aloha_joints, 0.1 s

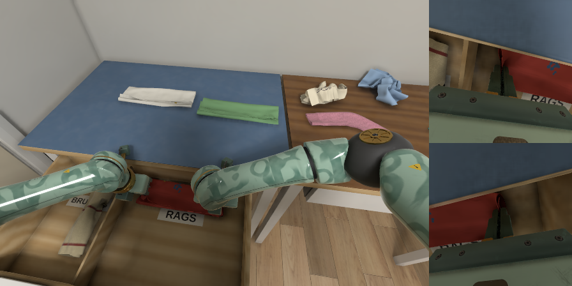R joints 87 3 -115 94 80 -88 133, 448 14 664, 27 -7 -96, -8 -100 5, 3. L joints 46 55 -63 114 65 -83 79, 463 261 667, 27 -4 -96, -5 -100 3, 3. Torso joints 214. Base. Head 5 50. Camera 199 7 1242, 64 6 -77, 9 -100 0
[0.801, 0.968, -1.106, 1.995, 1.128, -1.456, 1.376, 0.03, 1.515, 0.058, -2.001, 1.633, 1.394, -1.535, 2.327, 0.02, 0.214, 0.000, 0.000, 0.000, 0.088, 0.874]

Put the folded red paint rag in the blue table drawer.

[0.799, 0.964, -1.107, 1.988, 1.122, -1.452, 1.374, 0.04, 1.510, 0.056, -2.003, 1.625, 1.390, -1.531, 2.322, 0.03, 0.214, 0.000, 0.000, 0.000, 0.089, 0.874]
